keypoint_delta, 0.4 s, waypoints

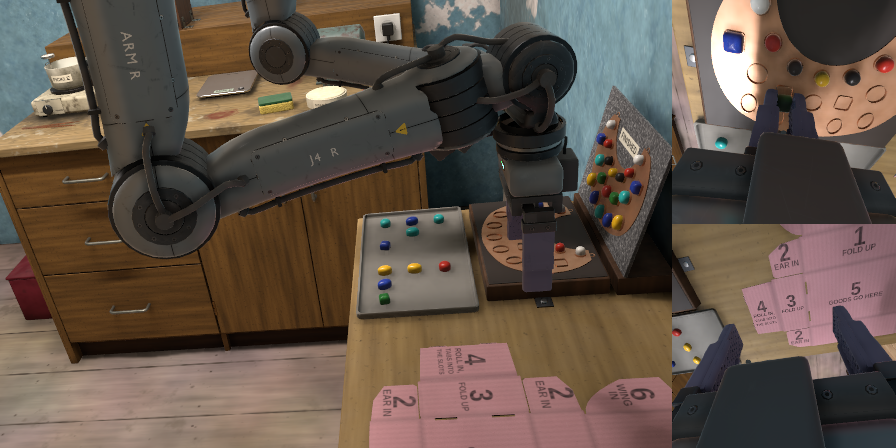R 157 408 630, 0 100 0, -7 0 -100, 94. L 225 545 978, 0 100 0, -8 0 -100, 15. Base. Camera 609, -6 48 88, 99 13 0

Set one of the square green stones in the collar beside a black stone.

R500500500 L500513500501499515498499485
